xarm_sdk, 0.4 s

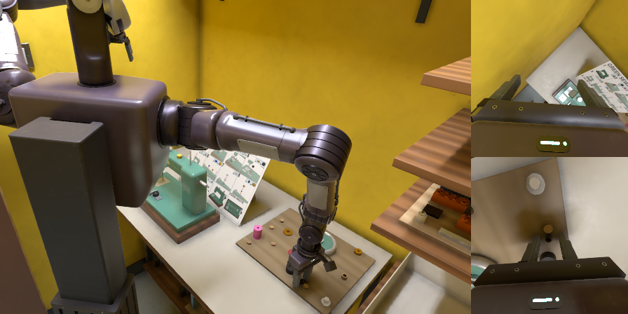R 93 -552 25, 0 0 -100, -66 75 0, 37. L 601 213 554, 39 -1 -92, -1 -100 0, 110. Base. Camera -601 -372 822, 87 7 -48, 11 -99 6
right.set_servo_cartesian([92.5, -551.6, 24.8, 179.9, -0.1, -138.5])
right.set_gripper_position(283)
left.set_servo_cartesian([601.1, 212.8, 553.7, 179.7, -22.8, -0.2])
left.set_gripper_position(850)
base.move(0.0, 0.0, 0.0)

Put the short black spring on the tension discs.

right.set_servo_cartesian([92.3, -551.6, 24.6, 180.0, -0.1, -138.5])
right.set_gripper_position(8)
left.set_servo_cartesian([601.3, 212.7, 553.6, 179.7, -22.8, -0.2])
base.move(-0.1, -0.1, 0.0)
